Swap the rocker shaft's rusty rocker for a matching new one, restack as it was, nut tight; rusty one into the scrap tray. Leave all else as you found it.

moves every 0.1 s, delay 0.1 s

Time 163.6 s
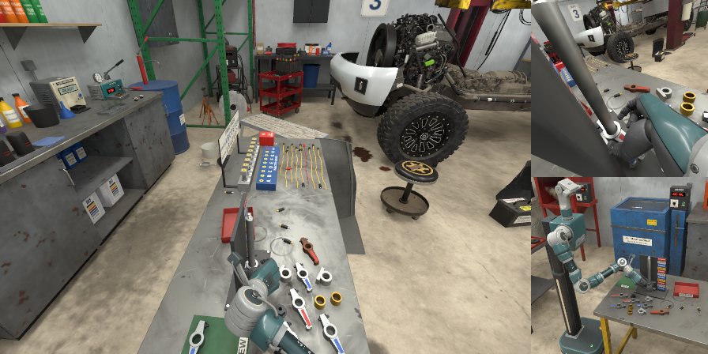C533 R492652361461564566586500551030t515514625i515575626m507543574r490540564l478539559e555637266

R526497487t500504500r500500502e526499489
R523502488t500505500e524499489
R510509492e512500492
R497512497
R488510499
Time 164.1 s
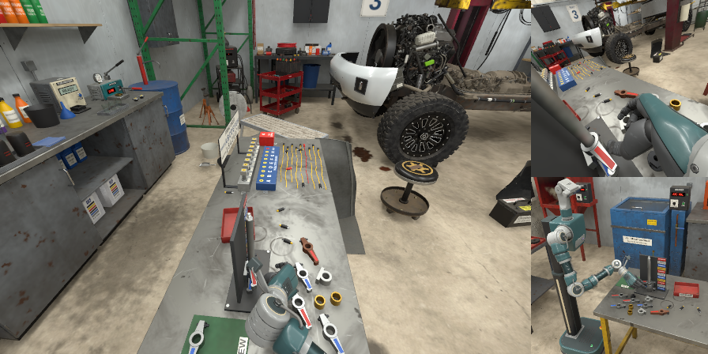C533 R501654356461564566586500551026t515518625i515575626m507543574r490540566l479539559e562638261

R488503499
R501499497
R517498494
R535499491e533494488
R546499490501498500500e545489484
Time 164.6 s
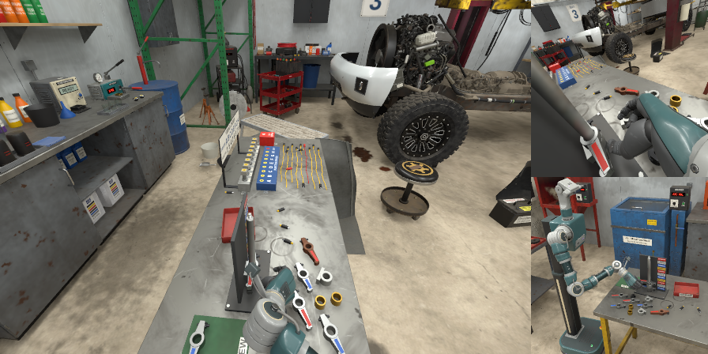C533 R504655355461564566586500551026t515519625i515575626m507543574r490540566l479539559e568637258

R553502490501493500500e557481479
R554504491500488500500e564471477
R555505490500484499500e566460476
R554506490500482499500e563452476
R554506490500481500500e557446478
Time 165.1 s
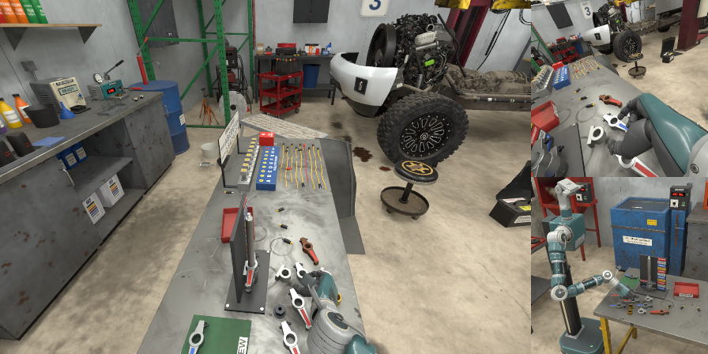C533 R535658349447564556572499569026t515519625i515575626m507543574r490540566l479539559e599620246

R553507490500482500500e547446482
R548509491500484500500
R539512492500486500500
R523516495500491500500
R509517497500496500500
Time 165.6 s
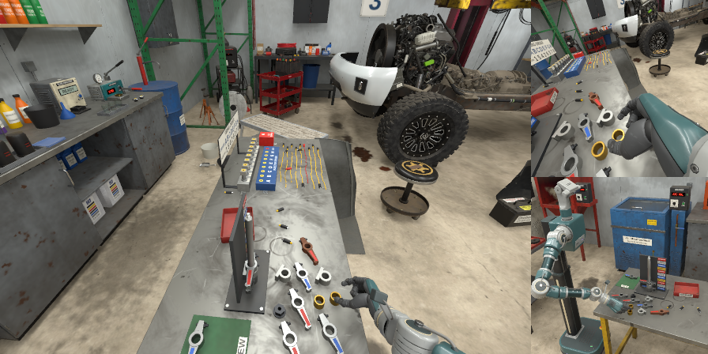C533 R557663345435564540553500585026t515519625i515575626m507543574r490540566l479539559e614601239

R500511498
hold
hold
hold
hold
R496503502
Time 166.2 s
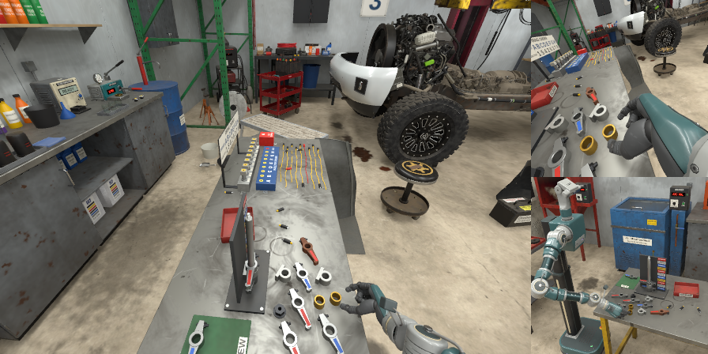C533 R558667344434564539551500586026t515519625i515575626m507543574r490540566l479539559e613603239

R493506504
R489510507
R487513507
R489513506
R492509504
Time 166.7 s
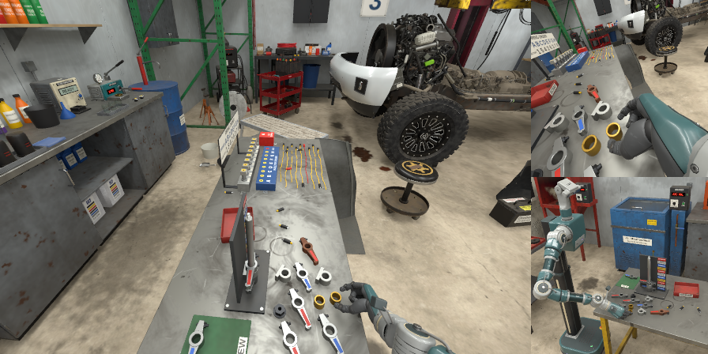C533 R553672348434564539551500586026t515519625i515575626m507543574r490540566l479539559e609609242

hold
R498501499
hold
hold
Rt500503500i500496500
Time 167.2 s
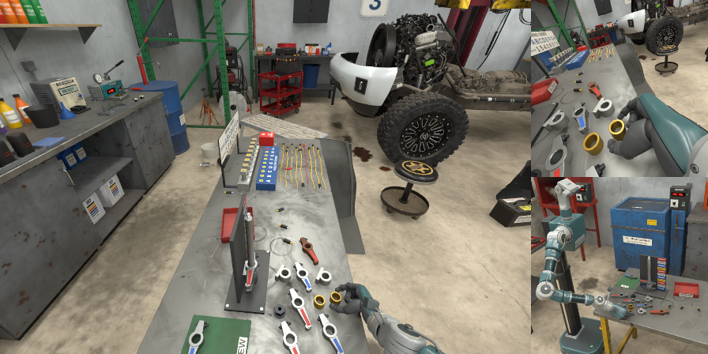C533 R552674348434564539551500586026t515519625i515575626m507543574r490540566l479539559e608611242

Rt500505500i500493500
Rt500505500
Rt500505500i500493500
Rt500505500i500493500
Rt500501500i500493500
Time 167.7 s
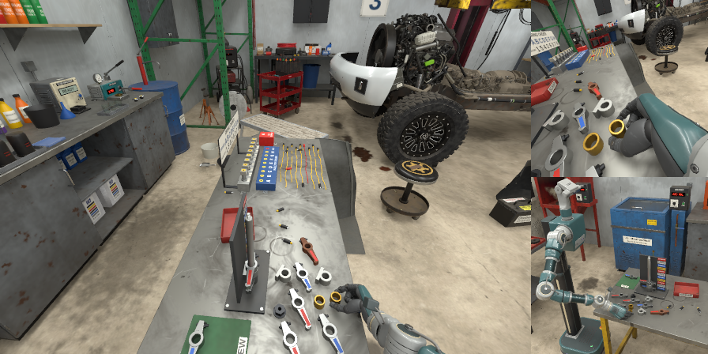C533 R552674348434564539551500586016t515524625i515567626m507543574r490540566l479539559e608611242

Rt501506498i501492498
Rt501514496i502487495m500500497r500500497l500500498
R499498499t502521494i503483494
R499492499t502520495m500500497r500500497l501500497
R499483500m500500497r500500497
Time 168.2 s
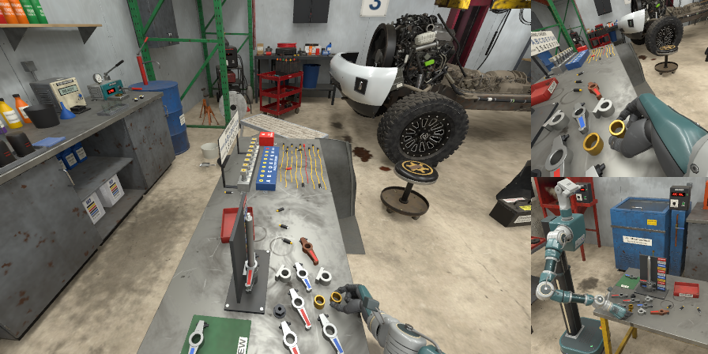C533 R552673348434564539551500586014t515525624i515565625m507544571r490540563l479539557e608610242

R496471500m500500497l501501497
R492460501t502516496i502484495m500500497r500500497e514474509
R483455504t502518495i502483494m500500497r500500497l500500498e512475514
R475454506m500500497l500500498
R469454507i503483495m500500497r500501497l500500498
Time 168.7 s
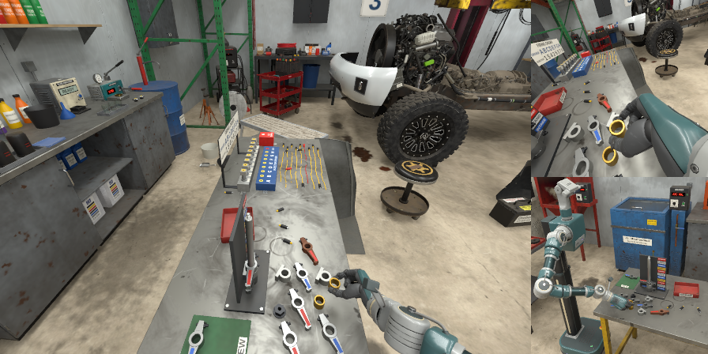C533 R545653350434564539551500586014t515525624i515566625m507544566r490540559l479540554e613600248

R468454508i503483495m500500497
R468455508
R468456507m500501498r500501499l500501499e493497524
R468456507e491498526
R468455508e488500528
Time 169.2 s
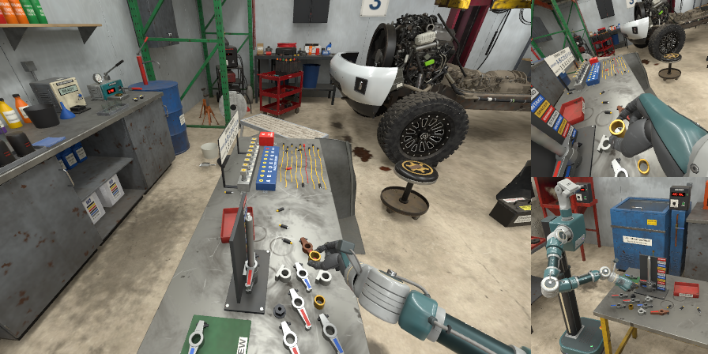C533 R529629355434564539551500586015t515526624i516566625m507544563r490542557l479541552e610599260

R468455508r499501499l500501499e485501530
R468455508e482499533
R467456508e480497535
R467457508e476496536
R465462509e473497536
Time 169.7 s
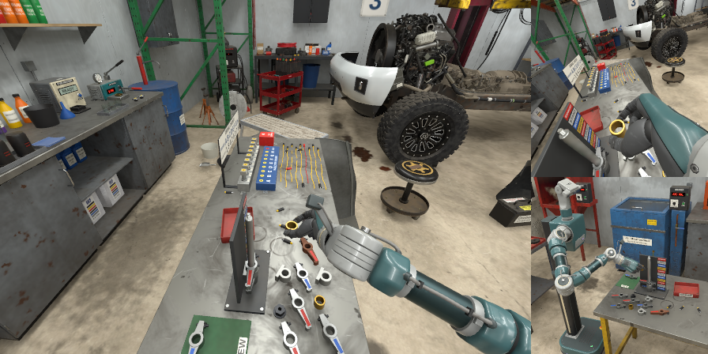C533 R512606359434565539551500586015t515526624i516566625m507545562r490542556l478542551e600598278

R465469509e470495535
R470479508
R479488505
R490495502
R497498500
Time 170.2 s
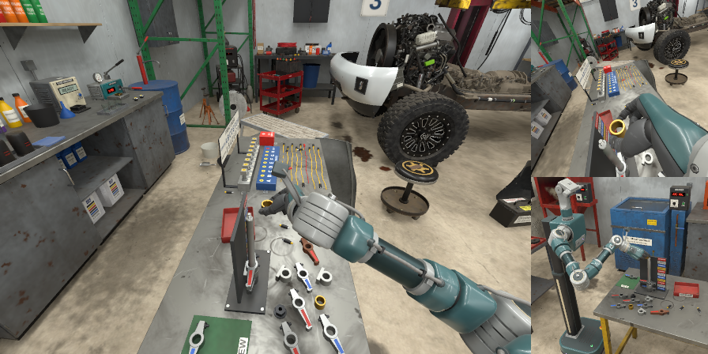C533 R500596363434565539551500586015t515526624i516566625m507545562r490542556l478542551e589597290

hold
hold
hold
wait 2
R491501499500501500500
R482502500
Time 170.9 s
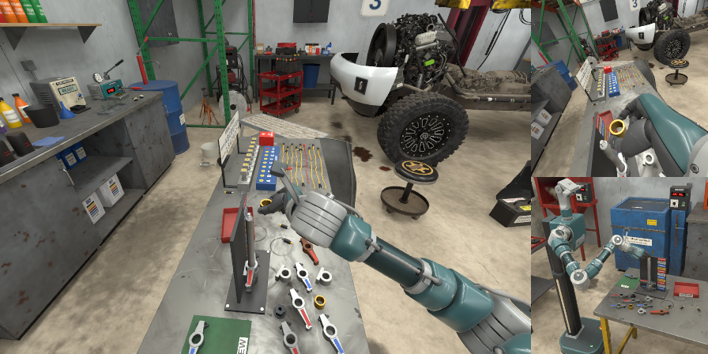C533 R498596364434564539551500586015t515526624i516566625m507545562r490542556l478542551e587597291

R473504501499501499500
R472507501
R480511500e487504506
R492515499
R499517498500500500500
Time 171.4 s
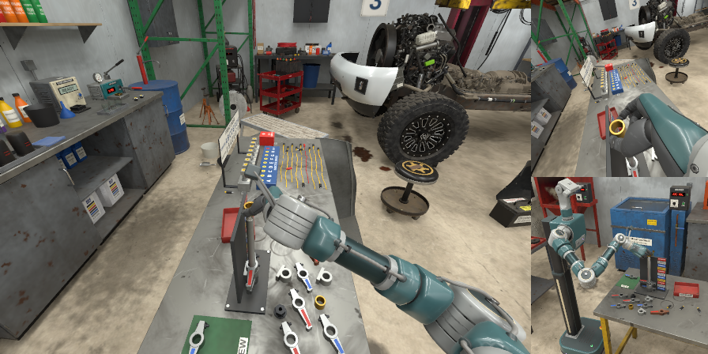C533 R489600364435565539552500586015t515526624i516566625m507545562r490542556l478542551e579600295

R500520498
R499527499
R498537499e503515488
R499545499e503517486
R499550499e501519484
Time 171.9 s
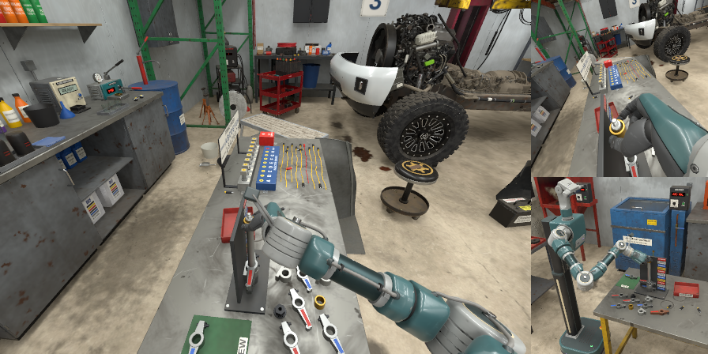C533 R488618364435565539552500586015t515526624i515566625m507545562r490542556l478542551e580607290

R499553499e499520483
R499552499e497519484
R499549499e496518486
R499543499e496515488
R500531499
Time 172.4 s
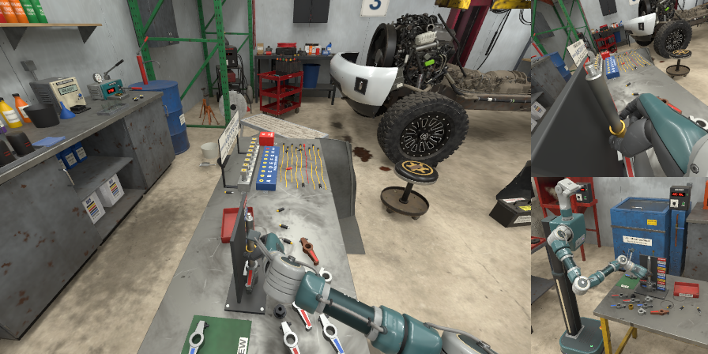C533 R488645364435565539552501586014t515526624i516566625m507545562r490542556l478542551e578617282

R500520499
R499509499
Rt503517496r500501500
Rt503515497i502485496
R499500499t503509498i501490498
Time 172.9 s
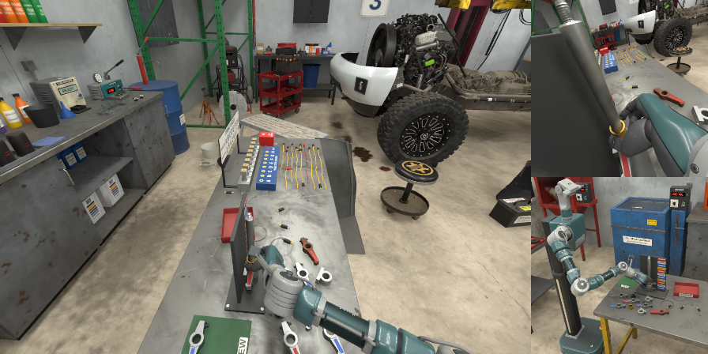C533 R488650364435565539552501586014t515526624i516566625m507545562r490543556l478542551e577619280

Rt501506499i500494499
Rt500502499i500498499
Rt499500500i500500499
Rt499499500i500501500
Rt499499500i500502500
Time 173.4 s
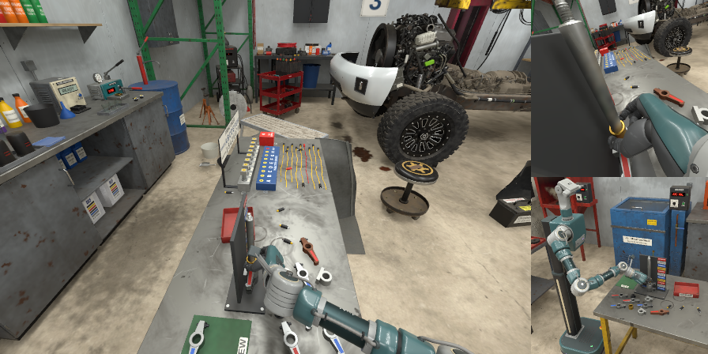C533 R488651364435565539552500586017t516524624i515567625m507545562r490543556l478542551e577619280

Rt500498500i501502500
Rt500495500i501506500m500500502r500499501l500499501
Ri500506500m500499506r500500503
Rm500498507r500499505l501498505
Rt500498500i499502500m499499507r500497505l501499504
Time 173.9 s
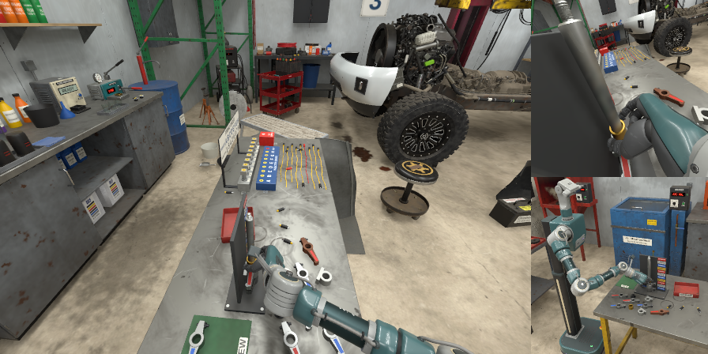C533 R488651364435565539552501586024t515520624i516574625m507544566r490542558l478541552e577619280

R500499498m499500506r500498505l501498504
R506498495r500499505l501498503
R514497492l501499503
R527496492
R538496492m500500501r500500501e533486486
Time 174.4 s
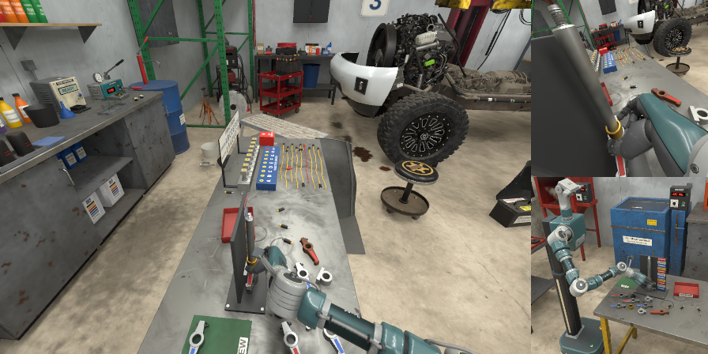C533 R493650362435565539552501586026t515518624i515575625m506543573r490540565l479538558e583618277

R545500488500501500500l500501501e537484480
R546504483500503500500e535487473
R542507473500504500500e531491467
R537509465501505500500e529492464
R534510462501506500500e527491463
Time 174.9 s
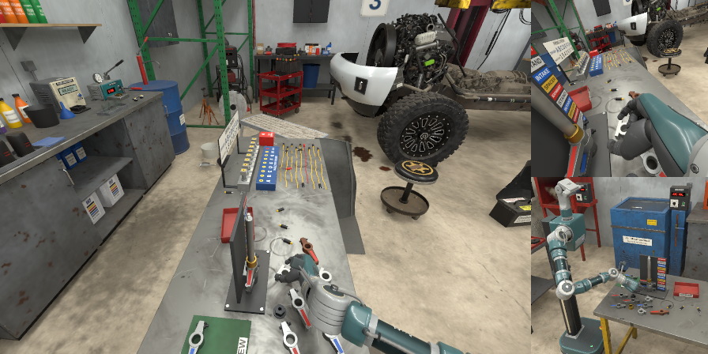C533 R516652353437565542556501583026t515518624i515575625m506543574r490540566l479539559e601612262

R534511462500506500500e525488463
R534510462500506500500e524484464
R535510461501506500500e522481465
R534510461501506500500e521478467
R533511463501505500500
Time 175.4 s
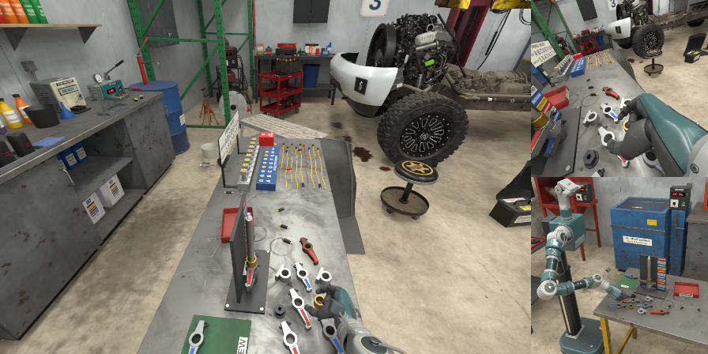C533 R536657333442565550565500576026t515518624i515575625m506543574r490540566l479539559e613603243

R529513467500505500500
R523517473500504500500
R513518484
R505517494500501500500
R501510499
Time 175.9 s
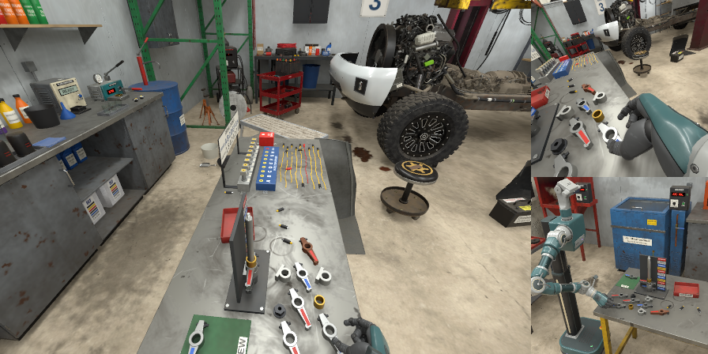C533 R548665320445564554570500572026t515518624i515575625m506543574r490540566l479539559e616599235

hold
R499500499
hold
hold
R496503502t500499500i500502500
R493507504
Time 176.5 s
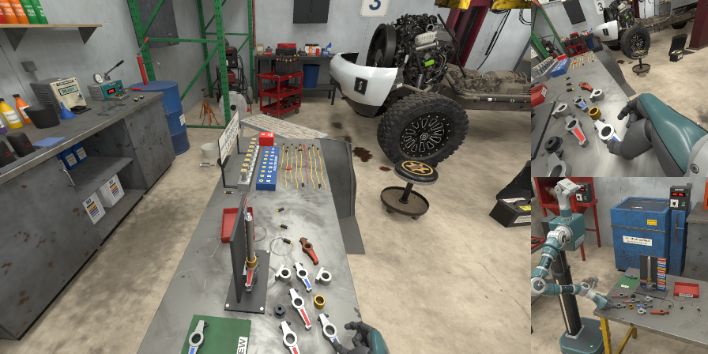C533 R548668320445564554570500571026t515518624i515575625m506543574r490540566l479539559e615600235

R490512507i500501500
R490514509
R491513508
R493509505
R496505501
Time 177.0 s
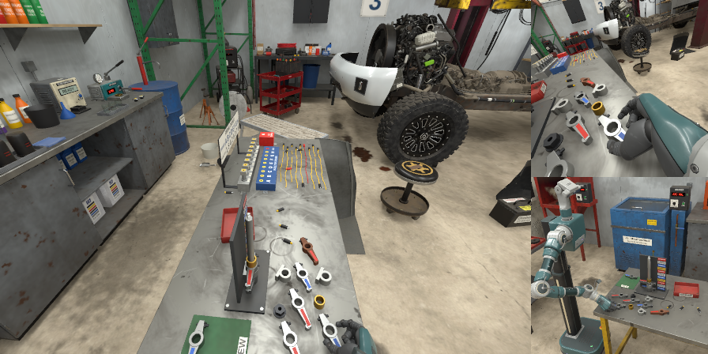C533 R544674324445564554570500571027t515517624i515577625m506543574r490540566l479539559e611608236

hold
hold
hold
Rt500505500i500495500
hold
Rt500505500i500495500
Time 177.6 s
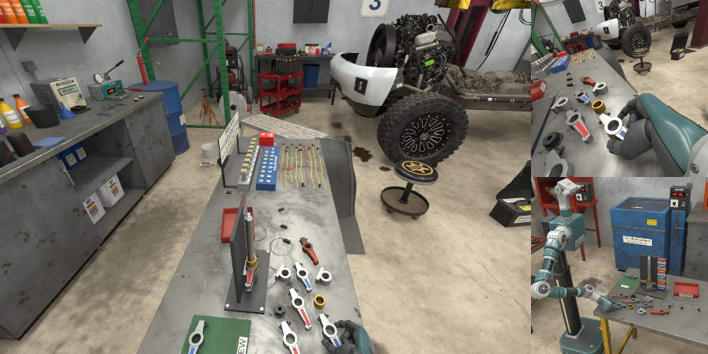C533 R543675324445564554570500571023t515521625i515573625m506543574r490540566l479539559e610608236

Rt500505500i500495500
R499499500t500504500i500495500
Rt499500500i500499500
Rt500509498i501490498m500500499r500500499l500500499
Rt502519495i503481495m500500497r500500497l500500497
Rt503526492i504475492
Ri503476492m500500497r500500497l501501497
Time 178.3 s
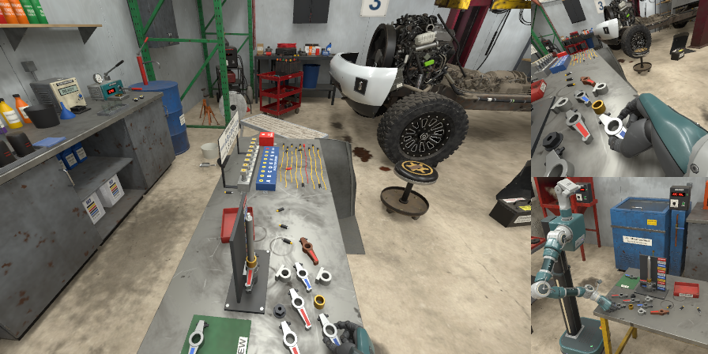C533 R543675324445564554570500571017t515525624i516569626m506543572r490540564l479539557e610608237

R499495499t503526492i503474491m500500497r500500497l501501498
R499488499m500500497l501501498
R498476500i503474491m500500497r500500497l500500498
R495463503
R489455507500502500500t505526492m500500497r500501497l500500498
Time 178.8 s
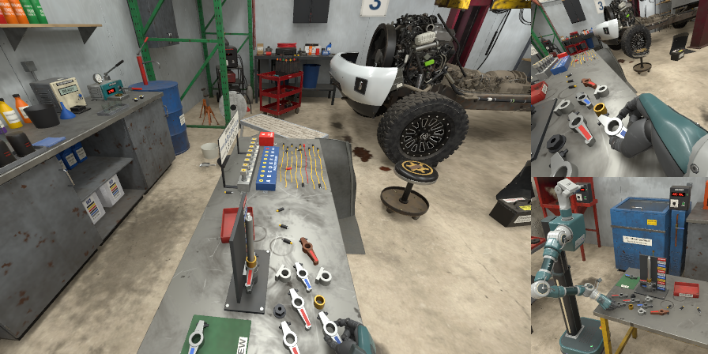C533 R543668324446564554570500571016t513525624i516569626m506543568r490540560l479540554e613605237

R481452513500503500500
R476452517501504500500m500500497r500501498l500501498e492508521
R473454519501505500500e487513526
R473455519500505500500e482517530
R473454519500505500500t505526491m500501499r499501499l500501499e477518533
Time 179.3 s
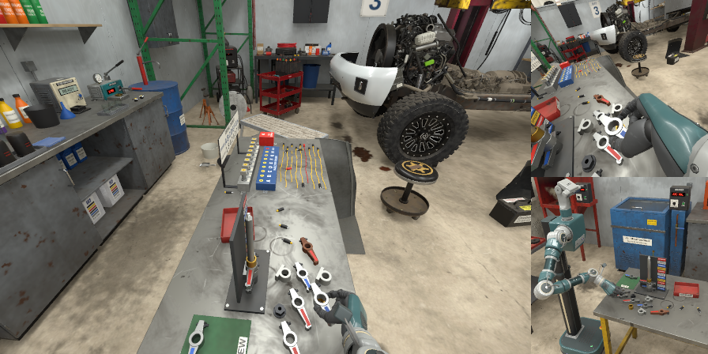C533 R531641334450564558576500565016t514525624i515569625m506543564r490541557l478541551e607610249

R473454519500505501500e473517537
R472454519501505501500e469514541
R472455519500504500500t505525492m500501499r500502499e465511545
R473454519500505500500e462505547
R473454519500505500500e460499547
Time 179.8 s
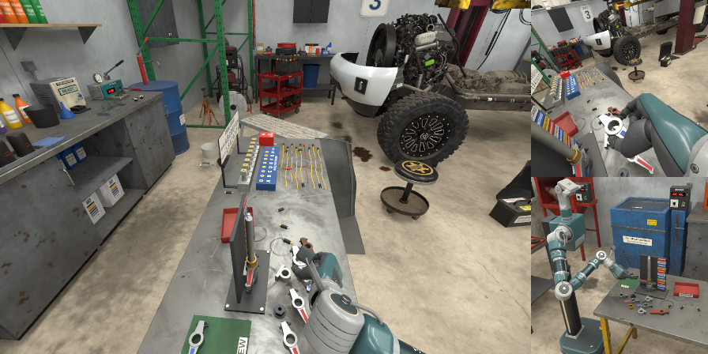C533 R517617345455564562581500558017t516525624i515569625m506545562r490543556l478542551e589617272

R472455519501505500500e458493546
R471460521501504500500e458490543
R470467525500503500500e460487538
R473476524e467487528
R479486518e478490517
